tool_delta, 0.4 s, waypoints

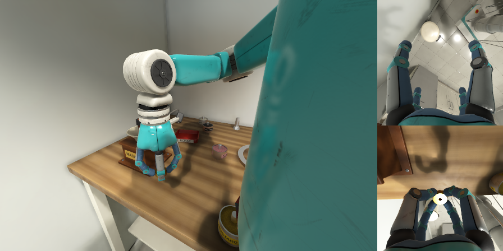R -67 213 238, 0 100 0, 27 0 -96, 22, tips 0 -17 123, 18 0 123, 0 18 123, -18 0 122. L -461 -34 -380, 0 100 0, 51 0 86, 126, tips 0 73 123, 73 0 123, 0 -73 123, -73 0 123. Base. Head -59 22. Camera 1156, 0 38 92, 100 0 0

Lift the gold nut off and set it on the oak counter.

R502507551500499507486t500517491i476497486m501477488r523497487 L500500500500500500500 B500500500 E501500
